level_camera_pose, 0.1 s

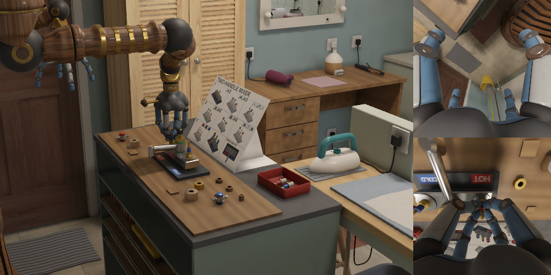R -137 771 2112, 0 100 0, 33 0 94, 10, tips 0 -15 179, 16 -1 179, 0 15 179, -14 -1 179. L -577 601 2293, 0 100 0, 43 0 -90, 195, tips 0 110 179, 110 0 179, 0 -110 179, -110 0 179. Base. Camera 884, 0 35 94, 100 1 0
R466693778500600500533500594010t500500500i500500500m500500500r500500500 L356650823500600500543500410195t500500500i500500500m500500500r500500500 B500500500

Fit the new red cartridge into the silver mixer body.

R466694778500600500533500594012i501500500m500502500
